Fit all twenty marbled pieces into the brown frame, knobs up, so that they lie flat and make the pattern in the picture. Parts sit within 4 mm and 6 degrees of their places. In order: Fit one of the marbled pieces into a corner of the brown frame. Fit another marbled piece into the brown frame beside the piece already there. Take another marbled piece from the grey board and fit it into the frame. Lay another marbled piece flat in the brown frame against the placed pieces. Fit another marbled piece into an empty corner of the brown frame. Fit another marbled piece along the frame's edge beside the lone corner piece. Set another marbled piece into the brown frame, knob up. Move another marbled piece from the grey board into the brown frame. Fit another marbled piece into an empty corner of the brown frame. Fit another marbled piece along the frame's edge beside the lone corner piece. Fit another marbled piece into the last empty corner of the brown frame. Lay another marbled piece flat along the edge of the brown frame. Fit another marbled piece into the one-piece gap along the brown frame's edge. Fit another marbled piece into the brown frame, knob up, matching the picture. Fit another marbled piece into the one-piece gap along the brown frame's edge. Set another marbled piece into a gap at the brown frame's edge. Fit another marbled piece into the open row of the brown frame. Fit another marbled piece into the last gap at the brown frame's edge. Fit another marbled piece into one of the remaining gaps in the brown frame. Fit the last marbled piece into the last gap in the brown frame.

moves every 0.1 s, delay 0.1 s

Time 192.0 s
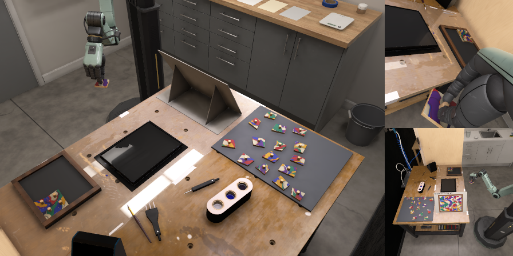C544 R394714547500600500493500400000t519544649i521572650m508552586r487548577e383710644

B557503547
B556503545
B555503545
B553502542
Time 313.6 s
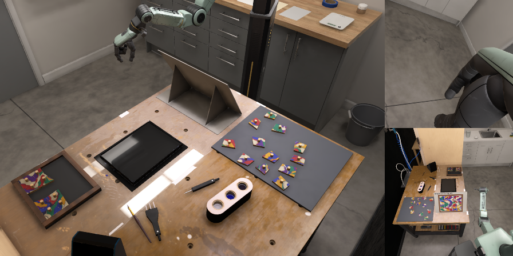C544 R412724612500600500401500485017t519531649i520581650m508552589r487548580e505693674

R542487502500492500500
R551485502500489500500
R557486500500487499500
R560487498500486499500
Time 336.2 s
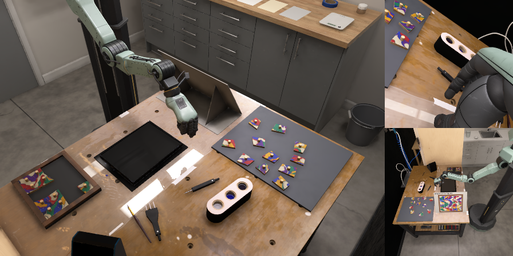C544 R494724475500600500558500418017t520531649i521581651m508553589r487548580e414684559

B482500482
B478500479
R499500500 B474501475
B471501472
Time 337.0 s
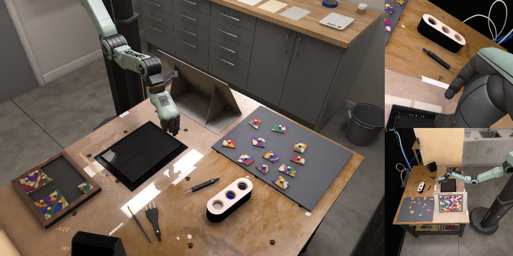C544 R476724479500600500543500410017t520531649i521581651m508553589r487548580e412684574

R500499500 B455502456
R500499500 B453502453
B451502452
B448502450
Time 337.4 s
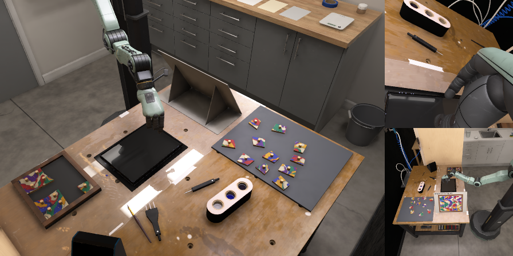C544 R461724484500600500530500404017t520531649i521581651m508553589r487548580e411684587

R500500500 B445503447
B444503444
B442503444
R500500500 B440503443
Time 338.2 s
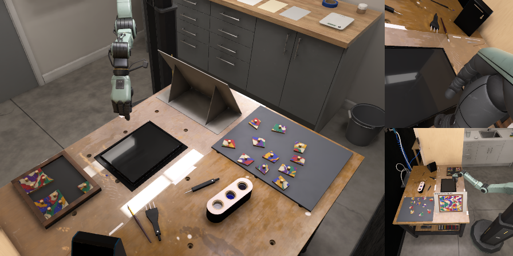C544 R428724505500600500493500400017t520531649i521581651m508553589r487548580e419684620

B435504437
B435504437
B434504437
B434504436
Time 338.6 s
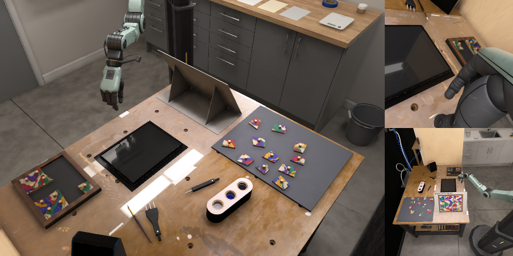C544 R414724522500600500474500404017t520531649i521581651m508553589r487548580e429684636

B434505436
B435505437
B436504440
B437504440
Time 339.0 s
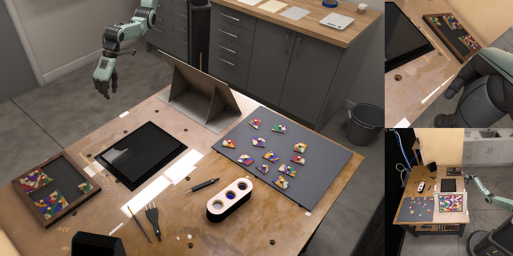C544 R404724541500600500455500411017t520531649i521581651m508553589r487548580e441684650

B437504439
B439504441
B440504443
B442504444
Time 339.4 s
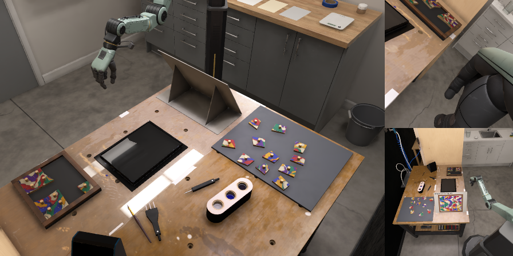C544 R398724561500600500438500421017t520531649i521581651m508553589r487548580e455684661

B443504447
B445503450
B448503453
B450503454
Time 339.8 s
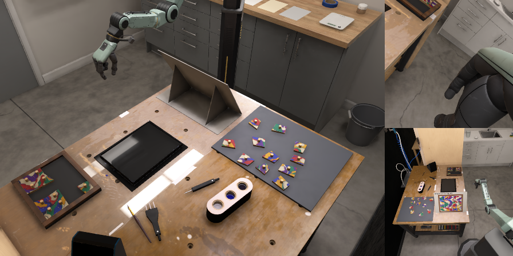C544 R396724580500600500426500433017t520531649i521581651m508553589r487548580e469684668

B452503457
B456502460
B459502463
R500501499 B461502466
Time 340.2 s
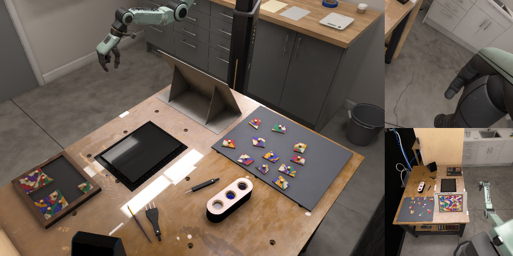C544 R396724595500600500417500444017t520531649i521581651m508553589r487548580e481684672

B464501469
B467501473
B470501475
B474501478
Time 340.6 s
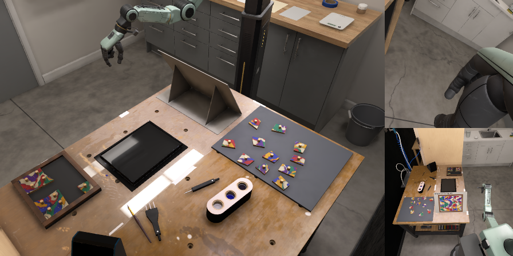C544 R398724606500600500412500453017t520531649i521581651m508553589r487548580e491684674

R500500500 B478501482
R500500499 B481500486
B484500489
B488500490
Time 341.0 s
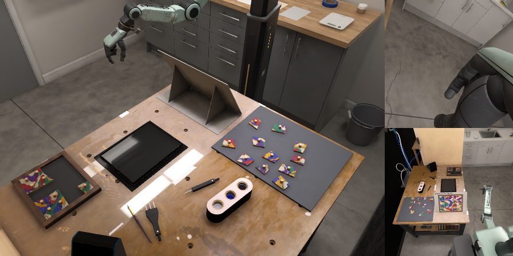C544 R401724610500600500409500458017t520531649i521581651m508553589r487548580e497684673

B492500492
B495500494
hold
hold
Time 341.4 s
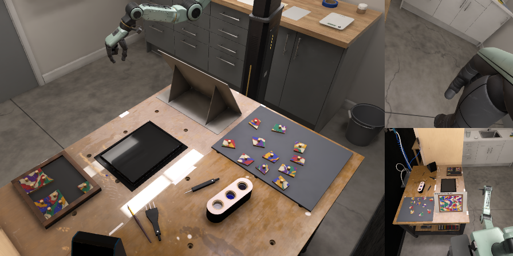C544 R402724611500600500409500459017t520531649i521581651m508553589r487548580e499684673

hold
hold
hold
hold
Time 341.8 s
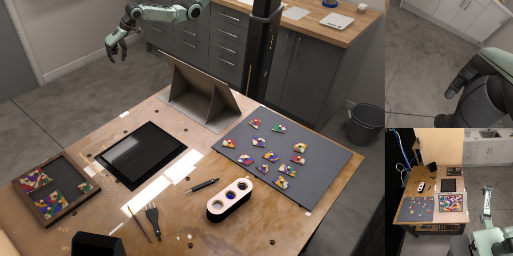C544 R401724612500600500409500459017t520531649i521581651m508553589r487548580e498684674

hold
hold
hold
B499500499
B494500496
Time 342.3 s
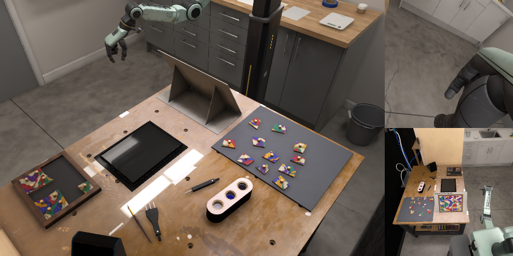C544 R401724612500600500409500460017t520531649i521581651m508553589r487548580e498684674

B486500492
B477500488
B470500485
B463500481
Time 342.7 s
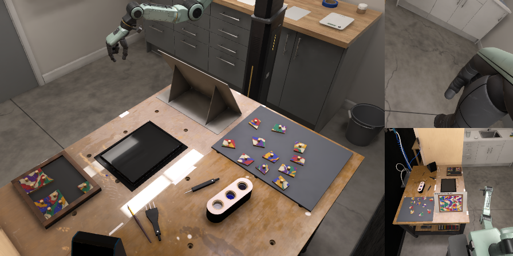C544 R404724615500600500407500463017t520531649i521581651m508553589r487548580e505684672

B456501477
R500500501 B451501472
B447501469
B444501466
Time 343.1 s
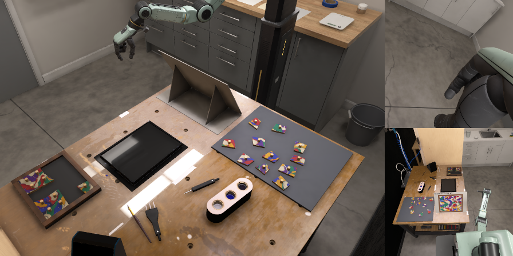C544 R414724618500600500404500471017t520531649i521581651m508553589r487548580e520684667

B441502464
B439502463
B439502464
B441502464
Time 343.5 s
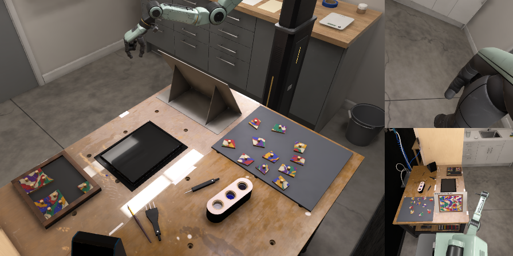C544 R427724622500600500402500481017t520531649i521581651m508553589r487548580e538684658

B444502465
B447502468
B451501471
B456501475
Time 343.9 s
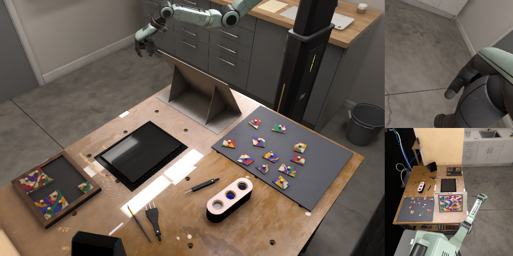C544 R439724625500600500400500492017t520531649i521581651m508553589r487548580e553684649

B463501477
B470501481
R499500501 B477500487
B485500492
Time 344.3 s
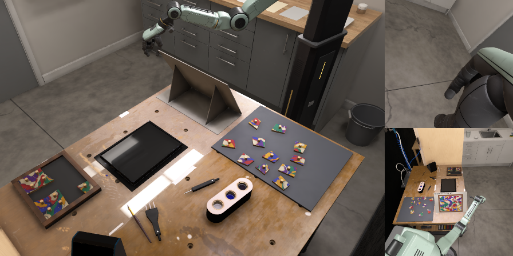C544 R447724625500600500400500499017t520531649i521581651m508553589r487548580e561684643

B494500495
hold
hold
hold
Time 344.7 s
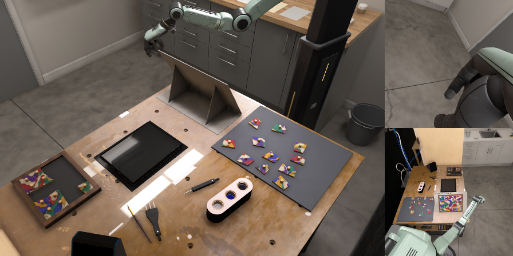C544 R449724624500600500400500499017t520531649i521581651m508553589r487548580e562684642

R501500499
hold
hold
hold
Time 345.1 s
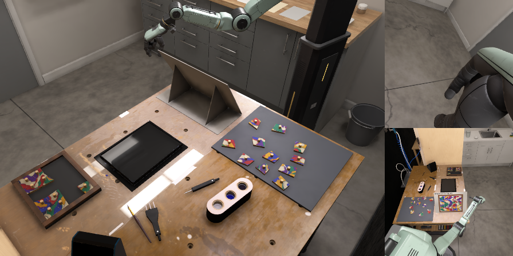C544 R449724625500600500400500500017t520531649i521581651m508553589r487548580e562684642

R506490493500499500500
R514478484500498500500
R523466474500497500500
R528459466500496500500
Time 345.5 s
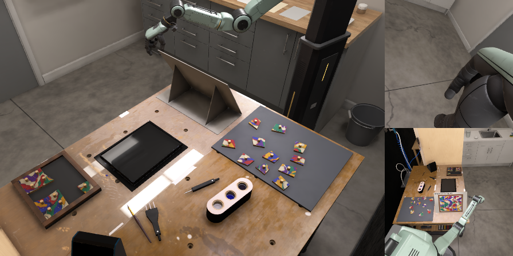C544 R453717620500600500400500498017t520531649i521581651m508553589r487548580e565686639

R529456461500495499500
R529457459500495499500
R529460457500495499500
R529462455500495499500
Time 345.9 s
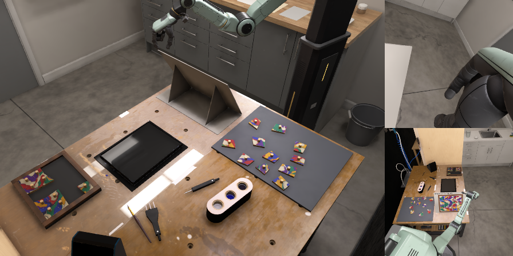C544 R466698603498600500400498491017t520531649i521581651m508553589r487548580e567686630

R528465451500496499500
R527469448500496499500
R527474446500495498500
R527479444500496499500
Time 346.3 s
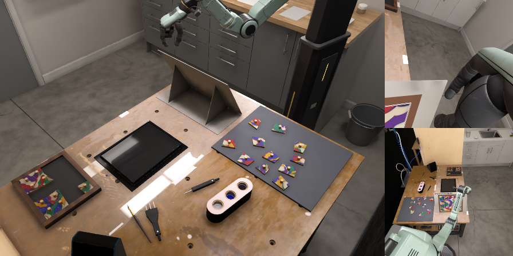C544 R478684581499600500401499484017t520531649i521581651m508553589r487548580e568681617

R526486442500496499500
R526491442500496499500
R526497441500496500500
R526503441500496500500
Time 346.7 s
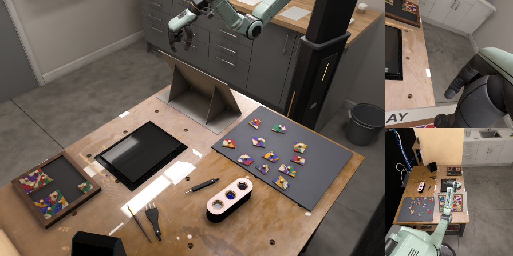C544 R490678555500600500402500478017t520531649i521581651m508553589r487548580e573676602

R526509442500497500500
R527513443499497500500
R528519445499496500500
R528522447499496501500
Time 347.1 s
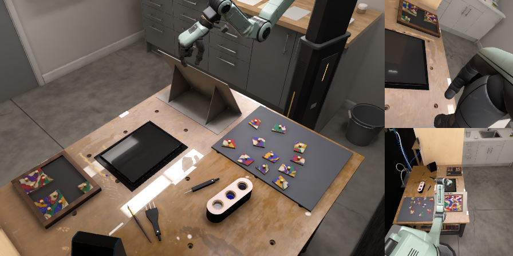C544 R502683528501600500404501473017t520531649i521581651m508553589r487548580e581673591

R529527449499497501500
R529531452499496500500
R530535456499496500500
R531539459499496501500
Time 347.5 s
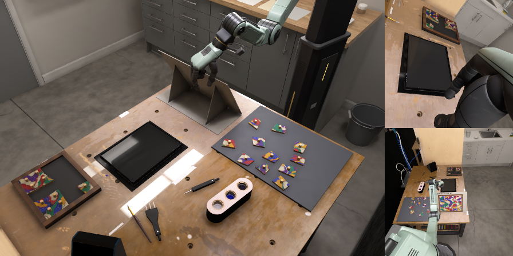C544 R515696506500600501405501467017t520531649i521581651m508553589r487548580e590672583

R532544464499495501500
R531547469499494500500
R531551476499493500500
R530553483499493500500
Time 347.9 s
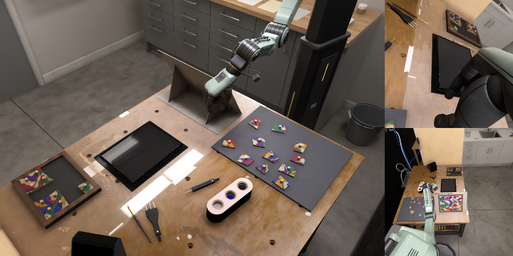C544 R529716490500600501408501460017t520531649i521581651m508553589r487548580e598675579

R526553492499493500500
R520548498498494500500
R512539502499496500500
R506528502499498500500
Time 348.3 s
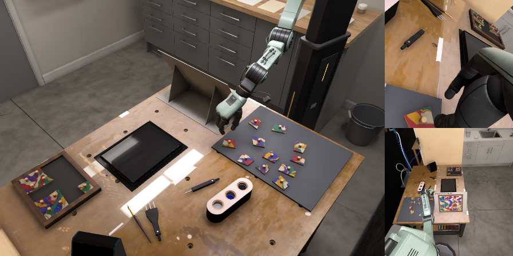C544 R539738487500600501413500451017t520531649i521581651m508553589r487548580e603682582

R502515501499499500500
hold
hold
hold
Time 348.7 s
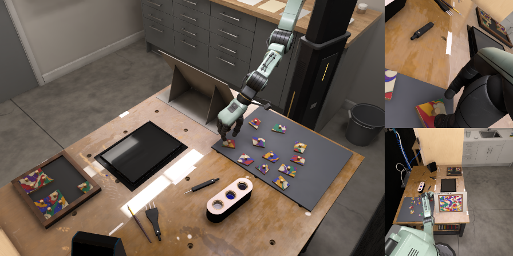C544 R540744487500600500413500450017t520531649i521581651m508553589r487548580e604683583

R500506500t500502500i500496500
R500512500t500506500i500493500
R500513500
R500511500t500505500i501493500
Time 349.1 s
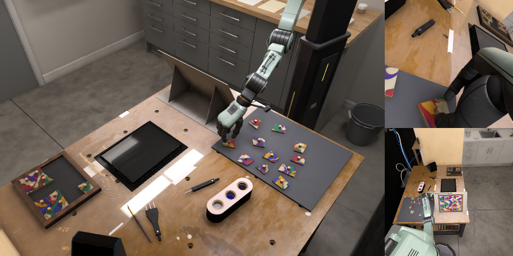C544 R540748487500600500413500450010t520535649i521576651m508553589r487548580e604683582

R500508501t500505500i501493500
R500505501t500504500i501493500
Rt500505500i501493500
Rt500505500i501493500
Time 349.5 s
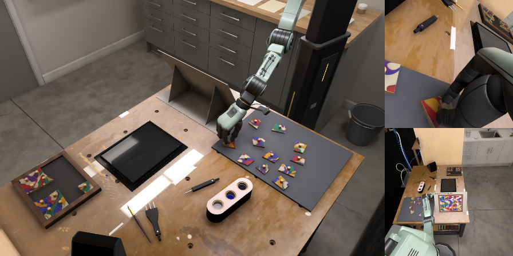C544 R540750487500600500413500450002t520540649i522568651m508553589r487548580e603682582

Rt500502499i501496498
Ri500497498m500500498r500500499
Rr500500498
R500499500m500500497
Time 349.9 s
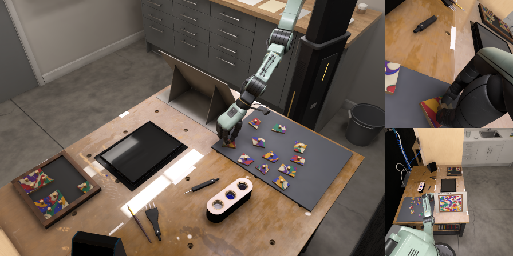C544 R540750487500600500413500450001t520539649i522567650m508553588r487548579e603682582

R501494500
R501488500
R500481500
R500478500r500501499
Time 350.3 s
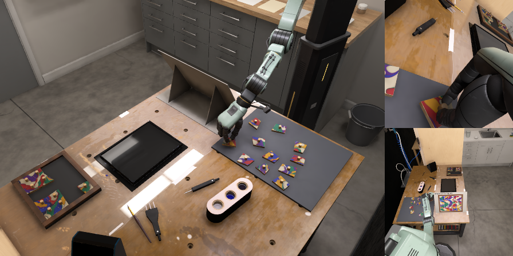C544 R540745487500600500413500450001t520539649i522567650m508553586r487548578e604683583

R500485500
R500495500
hold
hold
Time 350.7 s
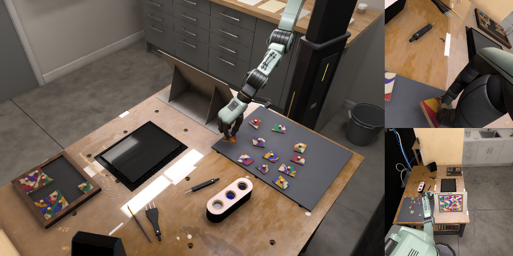C544 R540742487500600500413500450001t520539649i522567650m508553586r487549577e604683583

hold
R506492503500499500500
R512485506500498500500
R519481511500497500500
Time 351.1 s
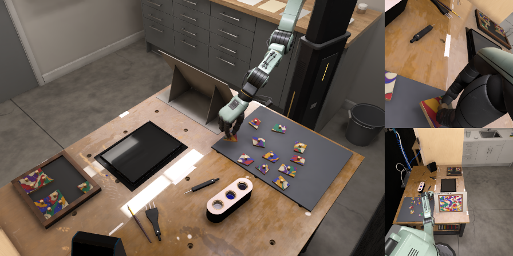C544 R543738488500600499414500449001t520539649i522567650m508553586r487549577e606686585

R525479515500496500500
R527478519500495500500
R528478522501495499500
R527478525501494499500
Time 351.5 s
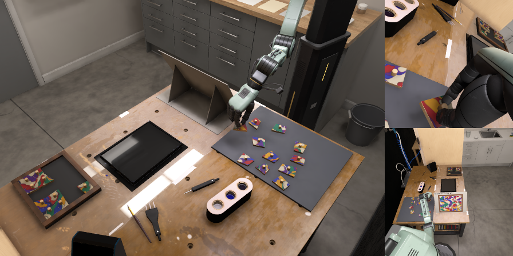C544 R554728496499600499418499443001t520539649i522567650m508553586r487549577e612696593

R524477530501493499500
R522476536501493499500
R515475544501493499500
R506476552502492499500
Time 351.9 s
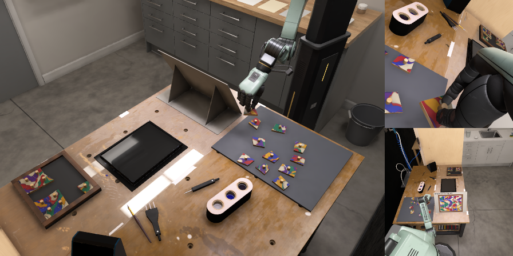C544 R564717512499600498424498434001t520539649i522567650m508553586r487549577e616705603

R493481556502493499500
R481486557501494499500
R471492555501495499500
R464496552502496499500
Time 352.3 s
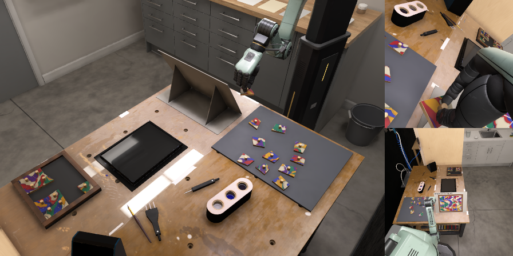C544 R557711537499600499431498427001t520539649i522567650m508553586r487549577e613710615

R460500549
R457503548501498499500
R457504547
R457505546
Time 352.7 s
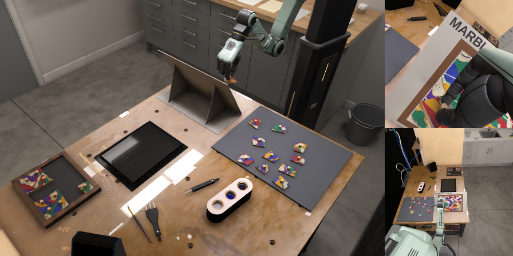C544 R538711559500600499434500425001t520539649i522567650m508553586r487549577e605711625

R458506546
R458506546
R459507547
R460507548
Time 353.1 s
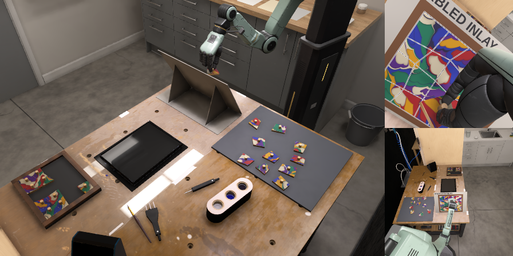C544 R519714579501600500434500425001t520539649i522567650m508553586r487549577e597710634

R462507549
R464507550
R465507551
R466507552
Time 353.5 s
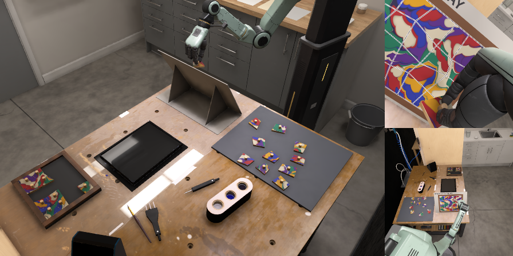C544 R502718602501600500434500425001t520539649i522567650m508553586r487549577e589707643

R468507553
R470507554
R472507555501500501500
R474506556
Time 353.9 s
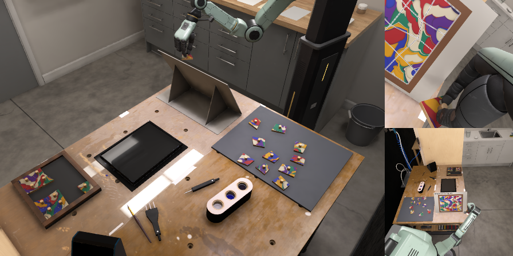C544 R489721626501600500434500425001t520539649i522567650m508553586r487549577e581703653

R476506557
R478506558
R483504549
R488503537
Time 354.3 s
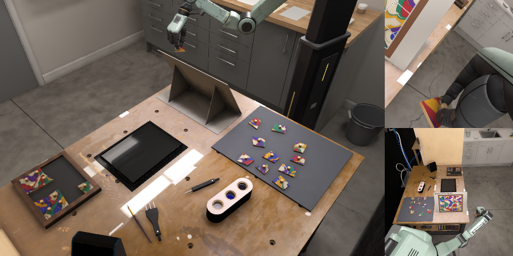C544 R479724651500600500434500425001t520539649i522567650m508553586r487549577e574697665

R494502521
R499500507
hold
hold
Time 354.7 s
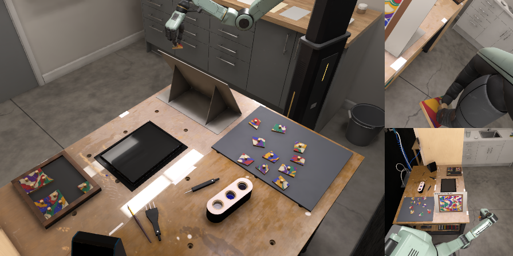C544 R477724657500600500434500425001t520539649i522567650m508553586r487549577e573695667

hold
hold
R500500500 B501500501
B506500504
B513500508
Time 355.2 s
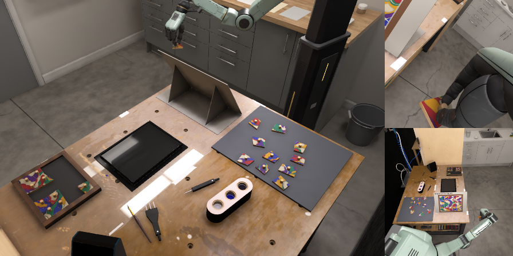C544 R477724656500600500434500425001t520539649i522567650m508553586r487549577e573695668

B522500513
B530500518
B537501522
R499500500 B543501526
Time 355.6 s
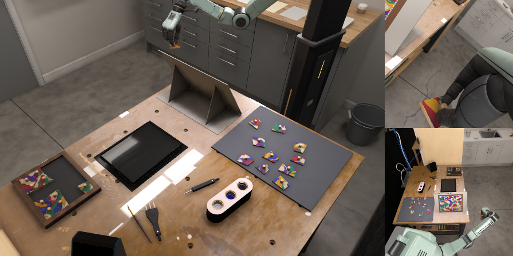C544 R470724658500600500437500422001t520539649i522567650m508553586r487549577e564695674

B549501528
B554502531
R499501501 B557502534
B559502534
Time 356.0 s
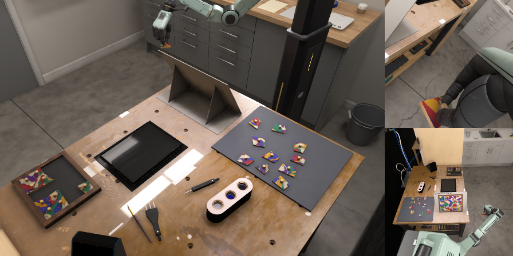C544 R456724658500600500445500416001t520539649i522567650m508553586r487549577e547695684

B560502534
B560502535
B559502534
B556502533
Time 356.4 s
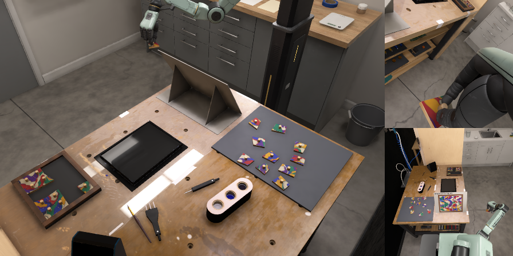C544 R438724658500600500455500411001t520539649i522567650m508553586r487549577e526695693

B552502530
B548501527
B542501523
B535501521
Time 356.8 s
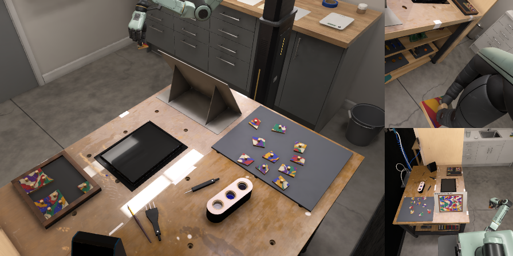C544 R423724657500600500463500407001t520539649i522567650m508553586r487549577e509695700

B528501517
R501499500 B520501511
B512500506
hold
